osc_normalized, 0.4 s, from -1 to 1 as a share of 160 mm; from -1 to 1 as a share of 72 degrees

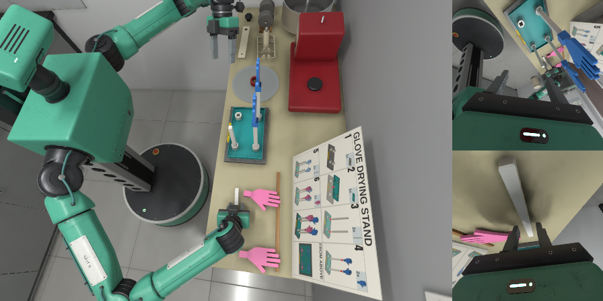R 572 -247 823, -1 59 -81, -100 0 1, 36. L 533 202 1144, -6 -55 -83, 72 -60 35, 81. Base. Camera 662 -399 1739, -15 39 -91, 99 7 -13

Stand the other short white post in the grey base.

[-0.002, -0.003, -0.025, 0.000, 0.000, 0.000, 0.34, 0.000, 0.000, 0.000, 0.000, 0.000, 0.000, -0.47, 0.000, 0.000, 0.000]
